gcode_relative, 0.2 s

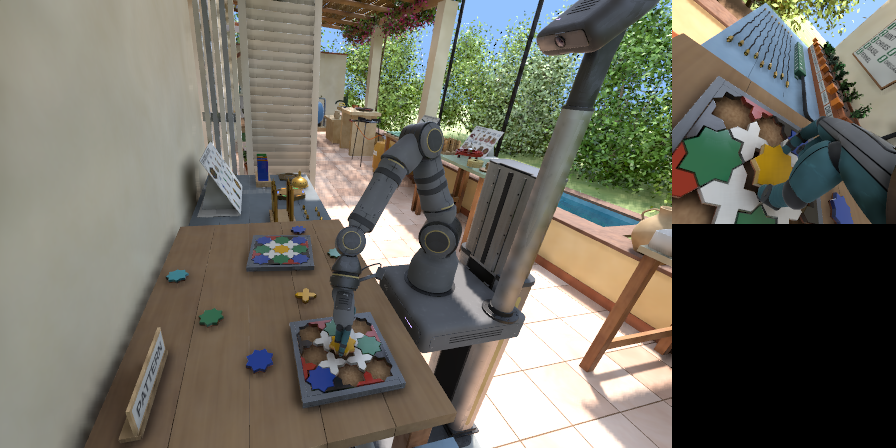R 384 191 45, 0 -1 -100, 39 92 -1, 28, tips 13 12 104, 12 67 105, 5 38 53. Base. Camera 555 651 561, -25 -87 -43, -97 25 7

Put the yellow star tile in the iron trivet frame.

G91 G1 X-0.6 Y0.1 Z0.1 A0.3 B-0.3 C0.5 S13.2
